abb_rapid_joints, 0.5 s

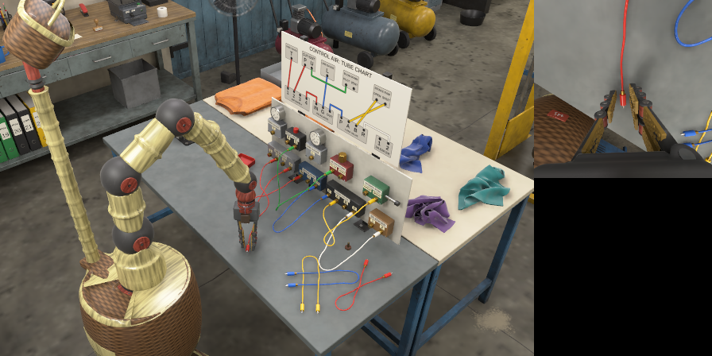R joints 15 1 46 105 -9 32 140, 424 -126 22, -8 -6 -99, 55 -84 1, 26. Torso joints 169. Base. Camera -584 -1046 1394, 61 50 -61, 62 -78 -2
MoveAbsJ [14.6,1.4,45.7,105.0,-8.9,31.8,140.1], vmax, fine, tool0;
g_MoveTo 26.3;
Set_torso [168.7];
Set_base [0.0,0.0,0.0];

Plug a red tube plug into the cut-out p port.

MoveAbsJ [14.6,1.5,45.8,105.0,-8.9,31.8,140.1], vmax, fine, tool0;
g_MoveTo 0.4;
